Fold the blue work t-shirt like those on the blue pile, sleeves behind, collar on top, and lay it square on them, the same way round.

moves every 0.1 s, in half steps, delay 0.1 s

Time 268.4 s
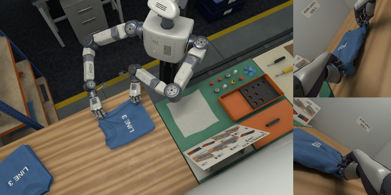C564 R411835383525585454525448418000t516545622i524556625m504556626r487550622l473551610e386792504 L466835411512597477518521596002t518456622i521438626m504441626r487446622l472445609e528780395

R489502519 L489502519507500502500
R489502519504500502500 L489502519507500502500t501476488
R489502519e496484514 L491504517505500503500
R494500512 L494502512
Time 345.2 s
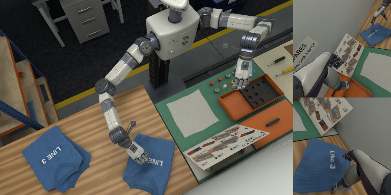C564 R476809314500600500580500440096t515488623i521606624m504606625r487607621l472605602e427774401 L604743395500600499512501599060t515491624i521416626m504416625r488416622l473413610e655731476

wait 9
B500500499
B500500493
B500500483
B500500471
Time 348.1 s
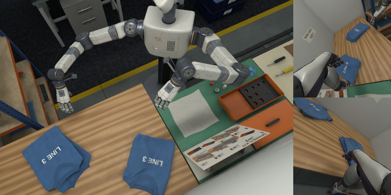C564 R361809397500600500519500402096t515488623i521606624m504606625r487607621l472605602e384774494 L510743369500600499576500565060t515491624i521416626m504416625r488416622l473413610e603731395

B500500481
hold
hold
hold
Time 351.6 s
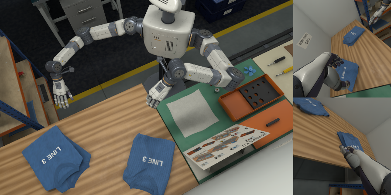C564 R355809407500600500513500401018t559596583i528636605m504623622r483628612l461617592e384774503 L502743370500600499580501560060t515491624i521416626m504416625r488416622l473413610e596731390

Rt481489505m501464443r504447439l513441454
Rt489493501i500491504r501489458l509479457
Rm500500491r500501486l503499479
Rt499497502i499496502m500500497r500501496l501501494
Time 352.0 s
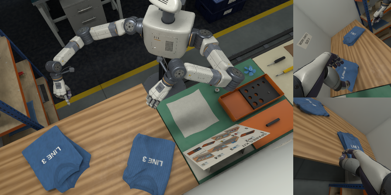C564 R355809407500600500513500401000t534580594i530614620m505540567r490537563l477537561e384774503 L502743370500600499580501560060t515491624i521416626m504416625r488416622l473413610e596731390

Rt500498501
R504498495497498500500t500499500m500500499l500500499
R510496483492496499500
R519494468485492496500e500500497
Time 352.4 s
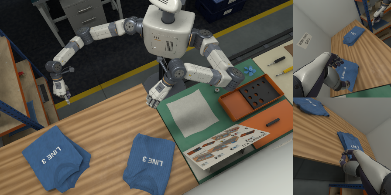C564 R355809407500600500513500401000t533578595i529610622m505540564r490538559l478538555e384774503 L502743370500600499580501560060t515491624i521416626m504416625r488416622l473413610e596731390

R528488457476490495500e499498496
R534482445470488493500e501500494
R539476436462488493500e500502490
R542470429457488492500e500500490
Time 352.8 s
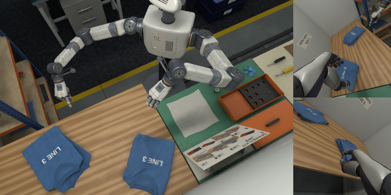C564 R360806398503599485519485403000t533578594i529610622m505540564r490538559l478537555e384774502 L502743370500600499580501560060t515491624i521416626m504416625r488416622l473413610e596731390

R539462426453492490500e500500490
R536454421449498488500e502502489
R527452422449508488500e500502487
R515452426450516487500e501502484
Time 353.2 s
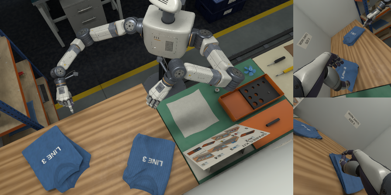C564 R369799382511589456522455414000t533578594i529610622m505540564r490538559l478537555e384774499 L502743370500600499580501560060t515491624i521416626m504416625r488416622l473413610e596731390

R500456433455524486500e501502484
R483466440460532487500e501502482
R470482450470540487500e501500484
R458500461481546484500e502500486
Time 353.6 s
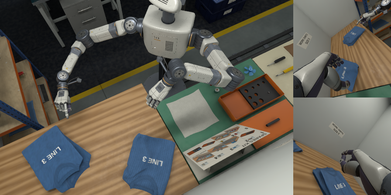C564 R369789368509570429506429430000t533578594i529610622m505540564r490538559l478537555e384774496 L502743370500600499580501560060t515491624i521416626m504416625r488416622l473413610e596731390

R451522474491550484500
R446544485504552485500e502500483
R449564498515550486500e501496484
R456580511526548485500e501496484
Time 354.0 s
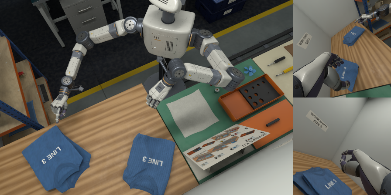C564 R359792361491565424476425439000t533578594i529610622m505540564r490538559l478537555e384775493 L502743370500600499580501560060t515491624i521416626m504416625r488416622l473413610e596731390

R465590524532544486500e501498484
R477594532538538487500e501496484
R486594541542532486500e500496487
R495586544542526486500
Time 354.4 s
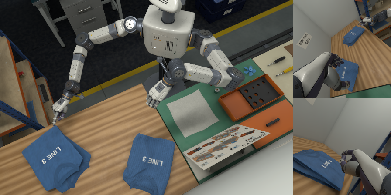C564 R351810366478580444451441436000t533578594i529610622m505540564r490538559l478537555e385774490 L502743370500600499580501560060t515491624i521416626m504416625r488416622l473413610e596731390

R504576542538520487500
R510564540533514488500
R511552534528510491500
R509534526521506494500
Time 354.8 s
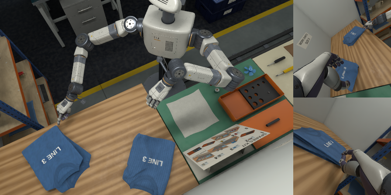C564 R351827375480593470436465431000t533578594i529610622m505540564r490538559l478537555e385774488 L502743370500600499580501560060t515491624i521416626m504416625r488416622l473413610e596731390

R506520515514504495500
R503508508
R500502503
hold
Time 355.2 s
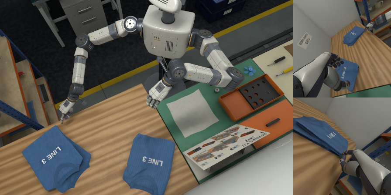C564 R353832380483597481433474430000t533578594i529610622m505540564r490538559l478537555e385774487 L502743370500600499580501560060t515491624i521416626m504416625r488416622l473413610e596731390

hold
R500500500
hold
hold
R502500499
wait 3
R500510493505500506500
R500522487510500510500
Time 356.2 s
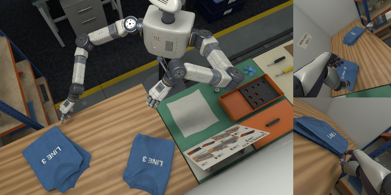C564 R353832380482597481433474430000t533578594i529610622m505540564r490538559l478537555e385774487 L502743370500600499580501560060t515491624i521416626m504416625r488416622l473413610e596731390

R502530483512500513500
R502530483512500513500
R502528486512500513500
R501526484511500512500
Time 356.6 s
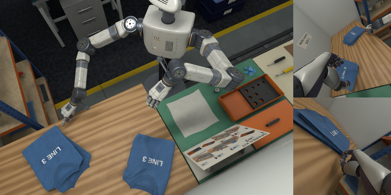C564 R353838377473596490436475428000t533578594i529610622m505540564r490538559l478537555e388777480 L502743370500600499580501560060t515491624i521416626m504416625r488416622l473413610e596731390

R496518485508500511500
R494512485507500510500
R489508486507500510500e510498473
R489508486508500507500
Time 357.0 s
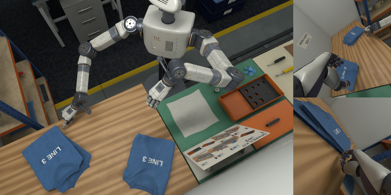C564 R352841374467594495437474427000t533578594i529610622m505540564r490538559l478537555e390779476 L502743370500600499580501560060t515491624i521416626m504416625r488416622l473413610e596731390

R488504487506500505500
R489502486
R489500486502500503500
R489500486501500504500
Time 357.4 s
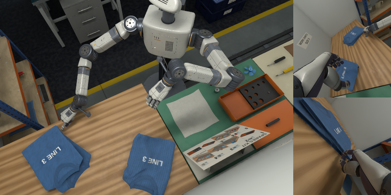C564 R350842371464593499438475426000t533578594i528609622m505540564r490538559l478537555e392779470 L502743370500600499580501560060t515491624i521416626m504416625r488416622l473413610e596731390

R486498485501500504500
R488500484502500503500
R488500484502500503500i501501499
R488500484502500503500
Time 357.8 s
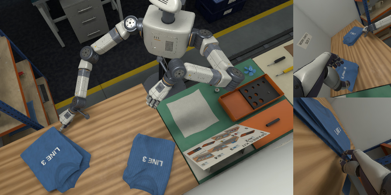C564 R347842369462592500439475425000t533578594i528609622m505540564r490538559l478537555e394779467 L502743370500600499580501560060t515491624i521416626m504416625r488416622l473413610e596731390

R488500484502500503500i501502499
R489500486502498503500
R489500486
R488500487501500504500
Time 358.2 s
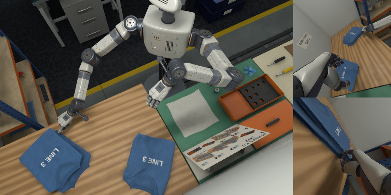C564 R345842366460592501440475424000t533578594i529609621m505540564r490538559l478537555e396780462 L502743370500600499580501560060t515491624i521416626m504416625r488416622l473413610e596731390

R488500484501500504500i500502500
R486500485502500503500
R486500485502500503500
R490500487502500503500i500502499
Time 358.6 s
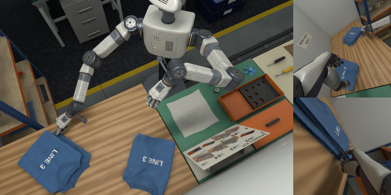C564 R342842363458591502440474424000t533578594i529611622m505540564r490538559l478537555e399780457 L502743370500600499580501560060t515491624i521416626m504416625r488416622l473413610e596731390

R498500497502500503500
R503498508505500504500
R508498514i500500499
R508498514504502502500i500498501
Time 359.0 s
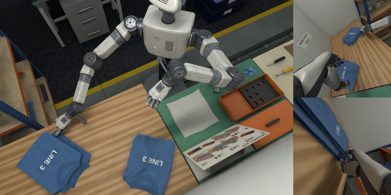C564 R342842363456590505441475423000t533578594i529612621m505540564r490538559l478537555e400780455 L502743370500600499580501560060t515491624i521416626m504416625r488416622l473413610e596731390

R504504509503502500500
R504512502503500500500
R500516500i500499500
R502516499i500500499
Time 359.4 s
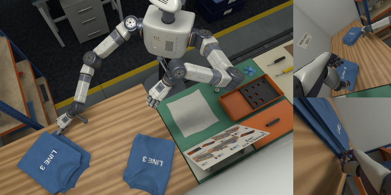C564 R343843364455589506440476423000t533578594i529611621m505540564r490538559l478537555e400780457 L502743370500600499580501560060t515491624i521416626m504416625r488416622l473413610e596731390

R500518500i501499500
R500522500
R498526501
R498528501i503496502
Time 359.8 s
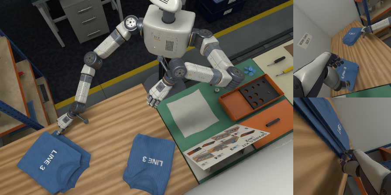C564 R343844364455589505441474424000t533578594i526613620m505540564r490538559l478537555e400781456 L503742371500600499580501560060t515491624i521416626m504416625r488416622l473413610e596731390

hold
R496524501
Ri504493503
Ri504492503
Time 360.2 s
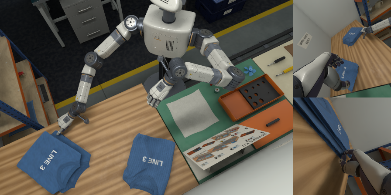C564 R343844364454589503441472424000t533578594i525615619m505540564r490538559l478537555e401782456 L503742371499600499580501560060t515491624i521416626m504416625r488416622l473413610e596731390

Ri505491503
R500522503i505490504
R506522505i505490504
R513522508i506489504
R518522507i506487504
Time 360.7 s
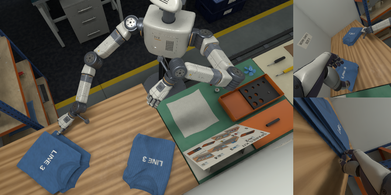C564 R343845365454589503441472424000t533578594i526616619m505540564r490538559l478537555e400782457 L503742371500600499580501560060t515491624i521416626m504416625r488416622l473413610e596731390

R523520508
R530518507i507485505
R536516511i507483506
R537516512509496496500i507482507e490496513
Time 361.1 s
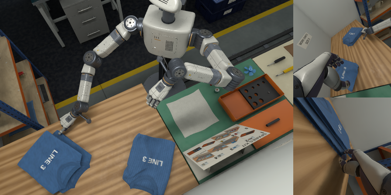C564 R347845366454589504440473425000t533578594i527619617m505540564r490538559l478537555e399782459 L502742370500600499580501560060t515491624i521416626m504416625r488416622l473413610e596731390

R537516512i507480507
R534518512509496496500i507479507
R536520511i506479507
R537520512509496496500i505478507
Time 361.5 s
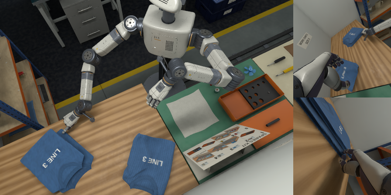C564 R353845368454589505440473424000t533578594i529618618m505540564r490538559l478537555e397782463 L502742371500600499580501560060t515491624i521416626m504416625r488416622l473413610e596731390

R537520512i505476507
R537520512511496494500i505475508
R537520512i504474508
R538522514i504473508
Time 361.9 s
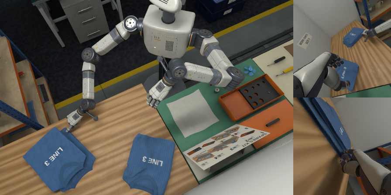C564 R358844370454589505441474424000t533578594i529617619m505540564r490538559l478537555e395782465 L502742371500600499580501560060t515491624i521416626m504416625r488416622l473413610e596731390

R538522514511494494500i504472507
R538524514i503470507
R531524512i503470507
Ri503469507
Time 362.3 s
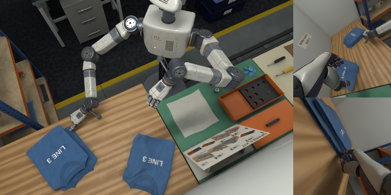C564 R364844372454589505441474423000t533578594i529614620m505540564r490538559l478537555e394782468 L502742371500600499580501560060t515491624i521416626m504416625r488416622l473413610e596731390

Ri503468507
hold
R509526506i503468506
R510526507
R520526517i503468506
R533528528514498495500i502468505
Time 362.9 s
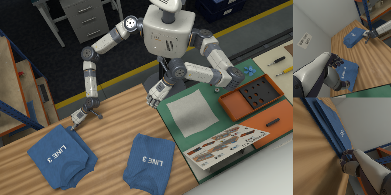C564 R365843372454589505441474423000t533578594i529612621m505540564r490538559l478537555e394782468 L502742371500600499580501560060t515491624i521416626m504416625r488416622l473413610e596731390

R539526536i502467505
R539526538e492496516
R532518536512498496500i500493501
R534514535i499495501
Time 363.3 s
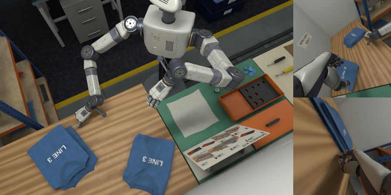C564 R371845377455589507441476423000t533578594i531592625m505540564r490538559l478537555e393782471 L503743370500600499580501560060t515491624i521416626m504416625r488416622l473413610e596731390

R538514537i499496501
R542510539508500497500i500495501
R544510542i500497501
R546510541508500497500i499498501
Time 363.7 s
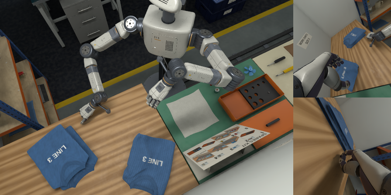C564 R378845384455589509441478422000t533578594i530598625m505540564r490538559l478537555e391782475 L502743370500600499580501560060t515491624i521416626m504416625r488416622l473413610e596731390

R544508539i499499500
R543506538505502496500i499500500
R542506536505502496500i500501500
R542504533i501502499e496496505
